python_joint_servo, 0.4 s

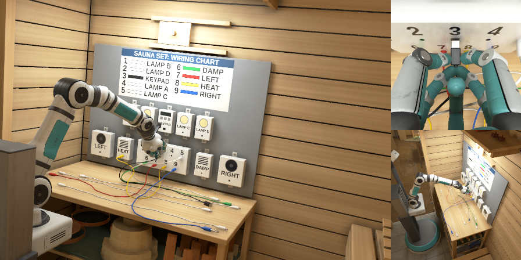R joints 12 20 94 19 26 118, 760 -113 143, 67 0 -74, -60 -59 -54, 18, tips 0 -24 147, 24 -8 147, 5 3 145, 13 -17 93, -5 -4 144. Torso joints 588. Base. Camera -893 -927 609, 92 35 -17, 37 -92 11
arm.servo_j([0.211, 0.341, 1.636, 0.327, 0.461, 2.056])
arm.gripper.move(0.018)
arm.move_thumb(0.000, -0.024, 0.147)
arm.move_index(0.024, -0.008, 0.147)
arm.move_middle(0.005, 0.003, 0.145)
arm.move_ring(0.013, -0.017, 0.093)
arm.move_little(-0.005, -0.004, 0.144)
torso.move(0.588)
base.move(0.000, 0.000, 0.000)

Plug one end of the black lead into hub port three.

arm.servo_j([0.208, 0.356, 1.611, 0.315, 0.469, 2.071])
arm.gripper.move(0.017)
arm.move_thumb(0.000, -0.025, 0.147)
arm.move_middle(-0.002, -0.004, 0.139)
arm.move_ring(0.013, -0.017, 0.094)
arm.move_little(0.004, 0.002, 0.138)
